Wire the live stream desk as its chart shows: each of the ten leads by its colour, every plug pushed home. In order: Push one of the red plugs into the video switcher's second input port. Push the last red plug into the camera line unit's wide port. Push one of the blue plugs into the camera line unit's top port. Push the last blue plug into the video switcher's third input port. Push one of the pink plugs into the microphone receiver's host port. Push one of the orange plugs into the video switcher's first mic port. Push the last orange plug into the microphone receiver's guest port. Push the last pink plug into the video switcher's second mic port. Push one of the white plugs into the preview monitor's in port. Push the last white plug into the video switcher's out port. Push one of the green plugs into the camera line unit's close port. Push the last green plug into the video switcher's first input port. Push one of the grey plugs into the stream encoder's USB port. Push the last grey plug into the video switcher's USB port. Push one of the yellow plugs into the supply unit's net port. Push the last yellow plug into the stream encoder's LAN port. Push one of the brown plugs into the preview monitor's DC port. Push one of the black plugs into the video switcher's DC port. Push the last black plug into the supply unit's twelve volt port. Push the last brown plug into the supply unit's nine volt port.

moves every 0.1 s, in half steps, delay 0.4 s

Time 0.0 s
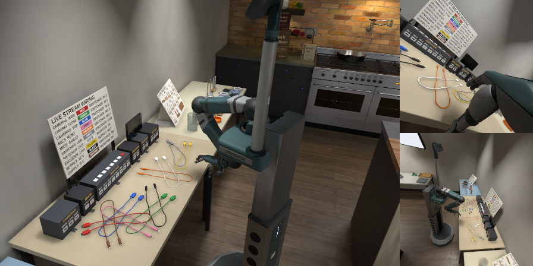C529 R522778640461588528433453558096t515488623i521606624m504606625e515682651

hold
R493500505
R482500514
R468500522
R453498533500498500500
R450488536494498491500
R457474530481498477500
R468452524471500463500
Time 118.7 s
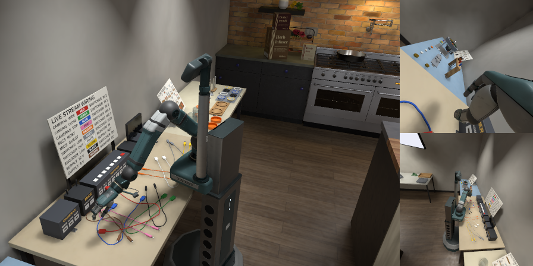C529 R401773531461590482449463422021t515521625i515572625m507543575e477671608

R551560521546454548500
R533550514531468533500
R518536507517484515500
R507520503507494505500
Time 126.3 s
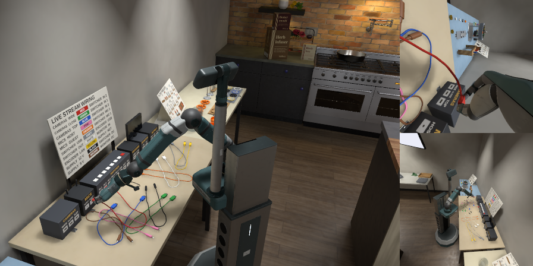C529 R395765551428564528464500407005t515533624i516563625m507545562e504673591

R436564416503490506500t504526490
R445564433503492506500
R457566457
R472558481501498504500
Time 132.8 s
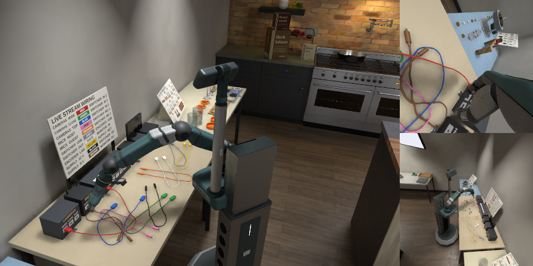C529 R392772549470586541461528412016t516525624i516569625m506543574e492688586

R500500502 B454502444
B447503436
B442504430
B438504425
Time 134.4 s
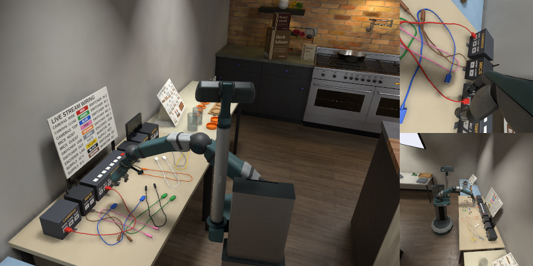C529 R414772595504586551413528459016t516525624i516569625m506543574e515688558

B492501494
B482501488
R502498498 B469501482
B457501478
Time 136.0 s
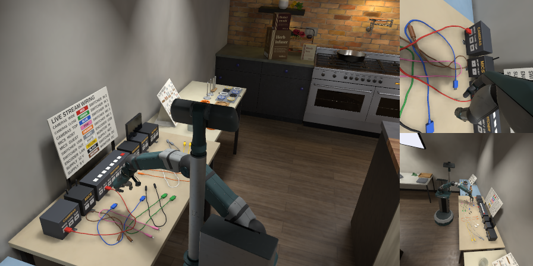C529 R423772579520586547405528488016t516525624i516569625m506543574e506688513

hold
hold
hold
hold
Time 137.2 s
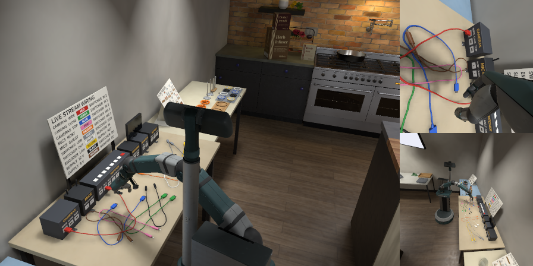C529 R422772576521586546404528491016t516525624i516569625m506543574e503688506

R528538529503518516500
R512520512
R505506503500502502500
hold
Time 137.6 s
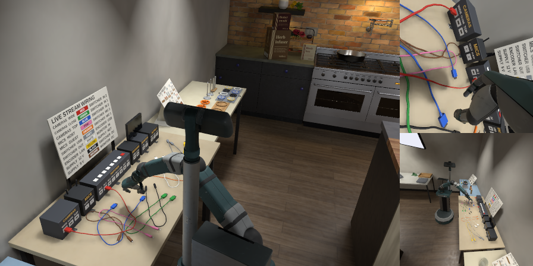C529 R432781587514590542402507520021t515521624i516572625m506543574e509686510

hold
R505522513500502500500
R509546525
R510562531500504500500
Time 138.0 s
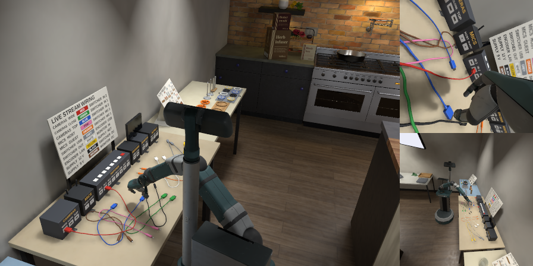C529 R436786591511590541404499528021t515521624i516572625m506543574e510688513

R509562529500504500500
R508546519
R504526509
R503510504
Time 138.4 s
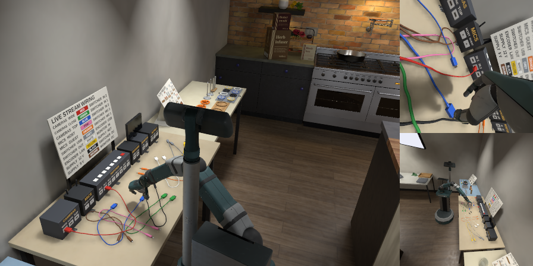C529 R437791594512590541404499529021t515521624i516572625m506543574e509691515

hold
hold
hold
Rt499503500i499497500
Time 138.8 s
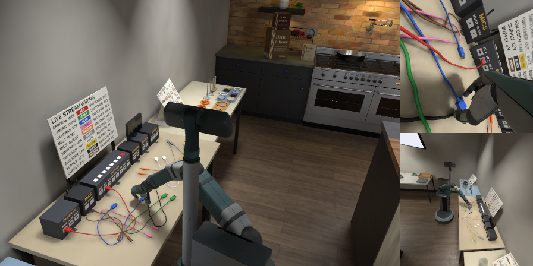C529 R438801598513590541405500531021t515521624i516572625m506543574e507699519

Rt500505500i500495500
hold
Rt500505500i500495500
Ri499495500
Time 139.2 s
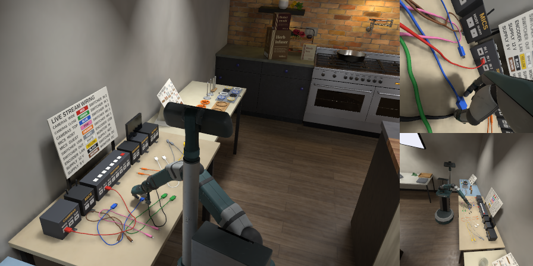C529 R438801598513590541405500531021t515522624i516572625m506543574e507699519

Rt501504500i500495500
Rt500504500i500495500
Rt501505500i501494500
Rt501505500i501494500
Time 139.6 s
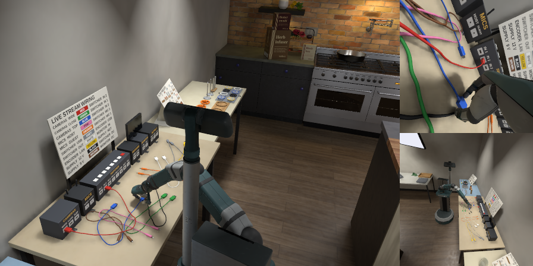C529 R438801598513590541405500531015t515525624i516567625m506543574e507699519

Rt501503499i500497499
Rt502514496i502486495m500500498
Rt503525492i504476490m500500497
Rt503530489i505472488
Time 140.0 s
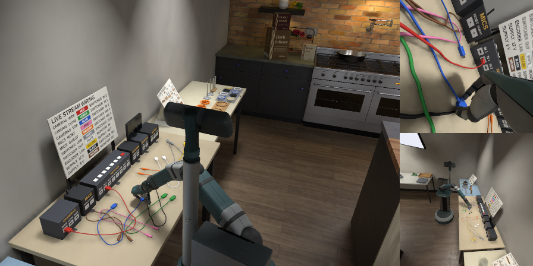C529 R438801598513590541405500531010t514528625i515562626m506543574e507699519

Rm500500497
Rt504529489m500500497
Rm500500497
Rm500500497
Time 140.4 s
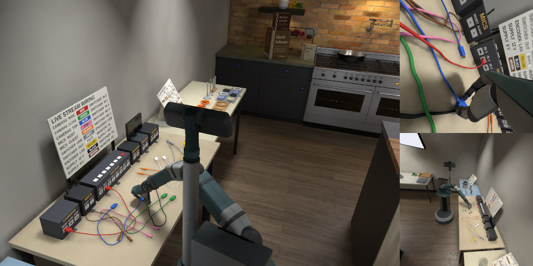C529 R438801598513590541405500531007t514529624i516559625m506543573e507699519

hold
Ri505473487m500500497
R499490496
R496476491m500500497
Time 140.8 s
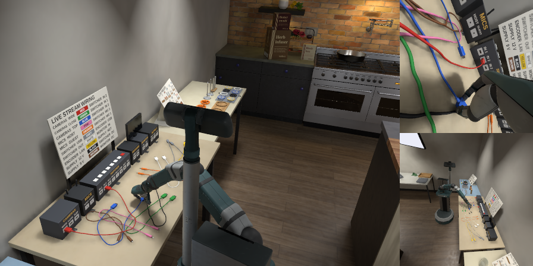C529 R438801598513590541405499531006t514530624i516559626m506544569e507699519

R499450484500498502500
R502428477502498502500
R514406475502498502500t504529489m500501498
R526392477502500502500
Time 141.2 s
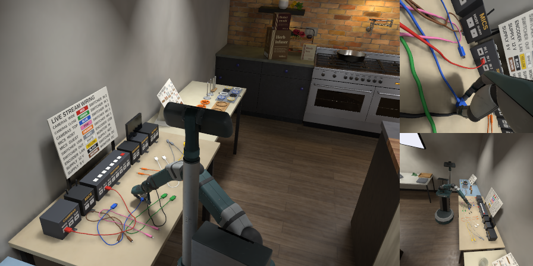C529 R438801598513590541405500531007t514530624i516559626m506544566e507698519

R533382480502502502500
R535378479502502502500
R533376480502500502500
R529374478502500502500
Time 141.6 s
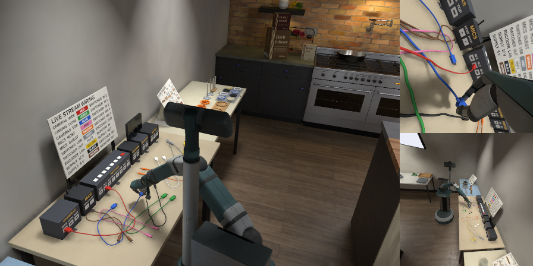C529 R439786594511590543404498529007t514530624i516559625m506544564e511687513

R527372479505500505500
R524372477510500508500
R524374477512500512500
R524374477515500514500
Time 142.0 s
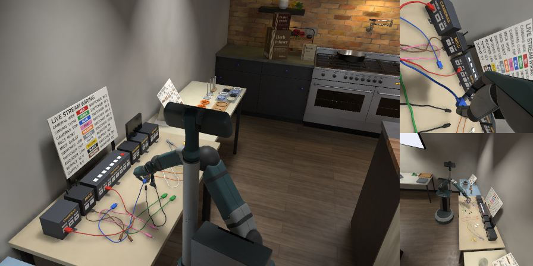C529 R445760589510589545405495530007t514530624i516559625m506545563e522671503

R521374480517500513500
R515374485517500515500
R510374490517500515500
R507374495517500515500
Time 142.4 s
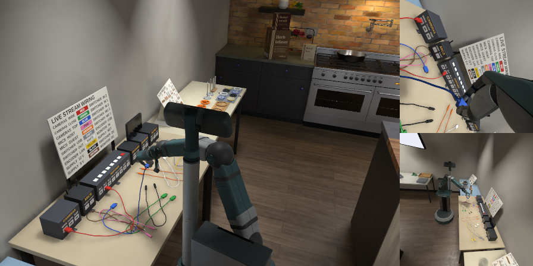C529 R450733584504586551405487529007t514530624i516559625m506545563e533660491

R504372499517500515500
R504372499517500515500
R504372499517500515500
R504374497517500515500
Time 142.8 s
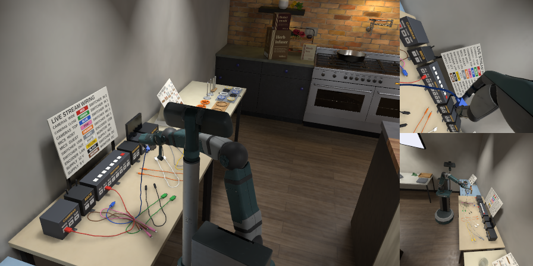C529 R453705581495579562407473526007t514530624i516559625m506545563e543654480

R504372497519500515500
R502372498519500515500
R502374498517500517500
R504374497517500517500
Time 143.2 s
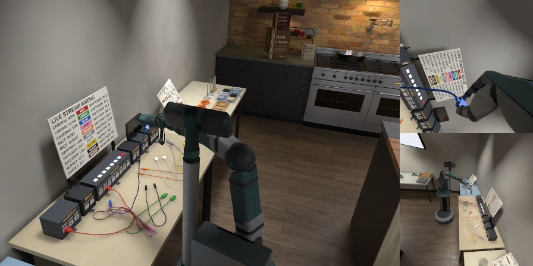C529 R454677581486569571411460522007t514530624i516559625m506545563e548652475

R504374499519500515500
R502374500519500515500
R502376500517500517500t503529489
R502374498517500517500
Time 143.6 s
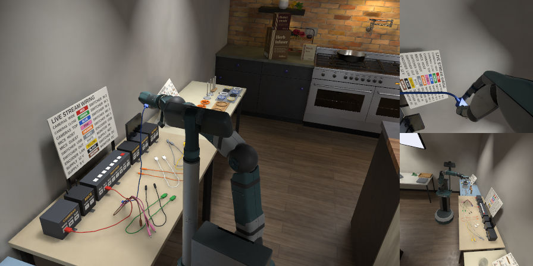C529 R454649581479557579416447516007t514530624i516559625m506545563e549651473

R504380487519498515500
R505390473517498515500
R511420441514494512500
R517456407510490508500
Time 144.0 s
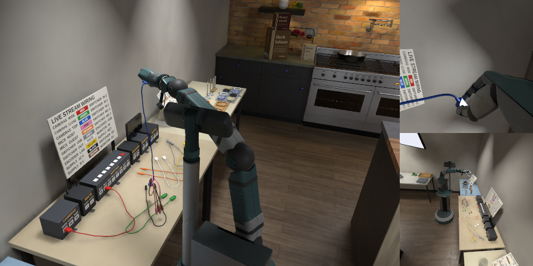C529 R454621581473544586423437508007t514530624i516559625m506545563e546652477

R525480383505488505500
R530492378502486502500
R526500400500488500500
R519502427500490500500
